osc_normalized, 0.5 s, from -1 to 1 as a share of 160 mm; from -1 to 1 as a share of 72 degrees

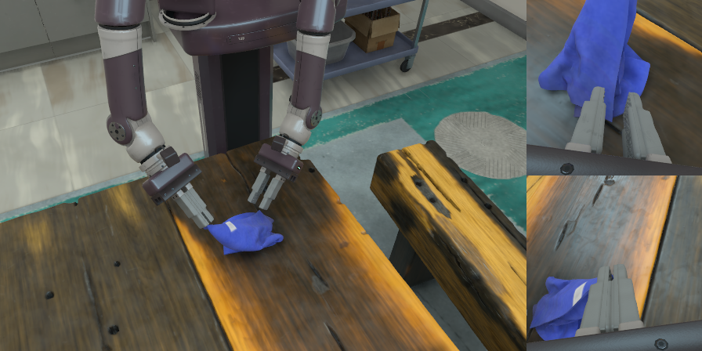R 491 -330 156, 69 33 -65, 43 -90 0, 3. L 408 -175 47, 36 -68 -64, -88 -47 0, 22. Camera 1054 -474 865, -63 30 -72, 43 90 0

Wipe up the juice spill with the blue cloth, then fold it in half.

[0.000, 0.000, 0.000, 0.000, 0.000, 0.000, 1.00, 0.026, -0.022, -0.133, 0.000, 0.000, 0.000, 0.54]
